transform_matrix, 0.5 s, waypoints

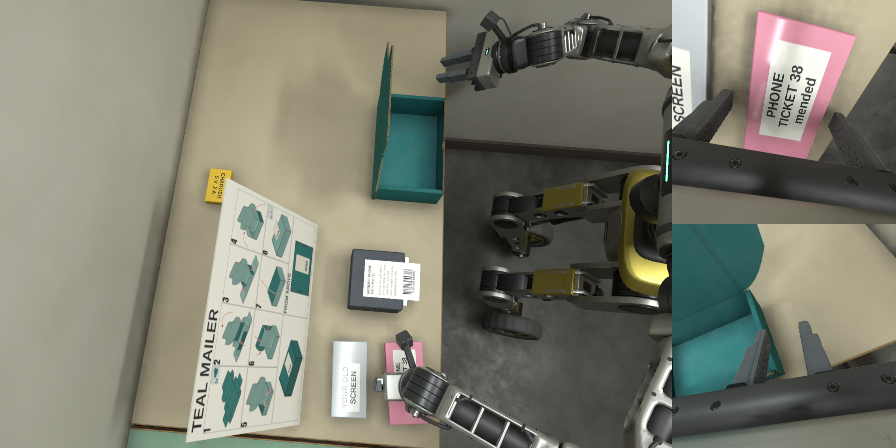R 479 -210 139, 75 -4 -66, -5 -100 0, 32. L 419 446 24, 0 0 -100, -97 -25 0, 105. Base. Camera 581 426 1011, 5 -27 -96, -97 -23 1
right matrix: 0.657 -0.050 0.753 0.479 -0.033 -0.999 -0.038 -0.210 0.754 0.000 -0.657 0.139; gripper: 0.032
left matrix: 0.249 -0.968 0.003 0.419 -0.968 -0.249 -0.001 0.446 0.001 -0.002 -1.000 0.024; gripper: 0.105
base: 0.000 0.000 0.000

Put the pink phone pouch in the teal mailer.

left matrix: 0.250 -0.968 0.004 0.418 -0.968 -0.250 -0.001 0.447 0.002 -0.004 -1.000 0.020; gripper: 0.103
